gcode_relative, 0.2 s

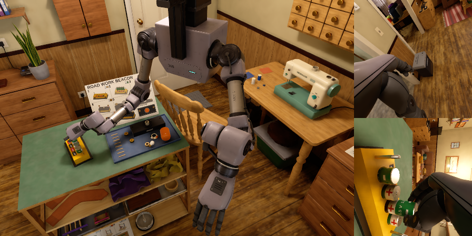R 482 -514 104, -8 -75 -66, 99 -11 1, 27, tips 15 25 124, 22 66 126, 5 67 125, -12 43 56, -28 40 50. L 592 425 394, 0 0 -100, -100 0 0, 96, tips 15 12 123, 26 -105 124, 5 -106 125, -16 -106 122, -40 -102 103. Base. Camera 917 576 1050, -61 -46 -65, -56 82 -5

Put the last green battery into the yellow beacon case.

T1 G91 G1 X0.1 Y0.0 Z-2.2 A0.0 B0.0 C0.0 S11.7
